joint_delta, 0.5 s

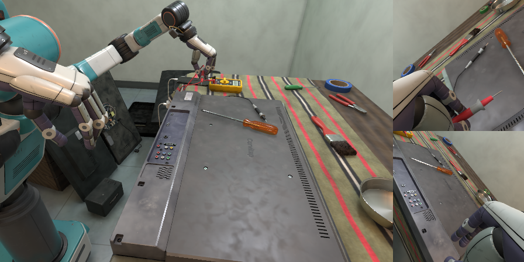R joints 129 56 -41 117 104 -112 41, 449 -211 985, 0 0 -100, 91 42 0, 24, tips 15 28 122, 21 67 123, 4 68 123, -13 68 119, -27 69 108. L joints -44 111 99 100 88 -84 31, 619 339 883, 0 -6 -100, -100 4 -1, 0, tips 15 -37 121, 23 -51 120, 5 -49 121, -12 -48 119, -26 -52 106. Torso joints 65. Camera 647 -491 1193, -5 83 -55, 100 8 3

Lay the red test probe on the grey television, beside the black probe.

R503498500498501498500499t499500500i500500500m500500500l500500500 L471655457390434559634500t501481492i498511496m499501499r500502499l501502500 T499
